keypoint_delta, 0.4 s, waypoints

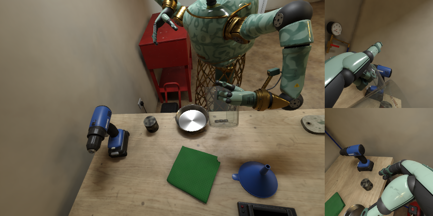R -51 274 625, 17 48 -86, -94 35 2, 81, tips 13 -10 103, 18 89 104, 3 90 105. L 90 371 354, -69 26 67, 71 43 57, 0, tips 56 -80 67, 19 -37 51, 4 -39 47. Camera 603, -17 75 64, 97 22 0

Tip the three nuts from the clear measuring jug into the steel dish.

R500500500500500500500500500 L441485515527550494523547503t498500500i501498497m500497498
